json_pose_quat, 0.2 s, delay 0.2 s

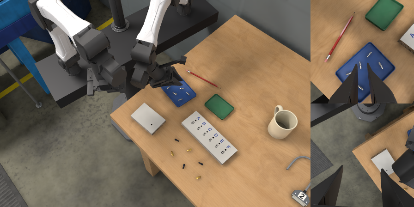R 323 -220 205, -1 0 -100, 48 88 0, 75. L 401 31 71, 31 42 -85, 81 -59 0, 19. Camera 905 -352 1024, -44 22 -87, 55 83 -6
{"right": {"position": [0.323, -0.220, 0.205], "rotation": [0.005, -0.249, -0.968, 0.000], "gripper": 0.075}, "left": {"position": [0.401, 0.031, 0.071], "rotation": [0.123, -0.859, -0.434, -0.242], "gripper": 0.019}}

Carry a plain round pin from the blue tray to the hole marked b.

{"left": {"position": [0.401, 0.031, 0.061]}}
